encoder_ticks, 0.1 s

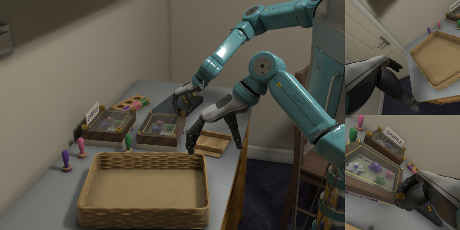R joints 66 61 -96 97 28 -60 98, 488 -398 859, 0 0 -100, 82 -58 0, 17, tips 14 31 124, 24 62 125, 7 65 125. L joints 44 43 -32 123 37 -98 45, 478 233 1056, 0 0 -100, -100 0 0, 96, tips 15 12 123, 21 -106 124, 4 -106 125. Torso joints 377. Base. Camera 647 1108 1547, -7 -91 -42, -100 8 -1
2802,2744,954,3155,2369,1364,3167,17,14,31,124,24,62,125,7,65,125,2551,2533,1679,3449,2470,937,2560,96,15,12,123,21,-106,124,4,-106,125,377,0,0,2048

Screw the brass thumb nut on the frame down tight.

2795,2644,998,3078,2447,1136,3387,1,17,53,116,23,55,122,5,55,121,2552,2532,1678,3449,2469,936,2561,96,15,12,123,21,-106,124,4,-106,125,377,0,0,2048
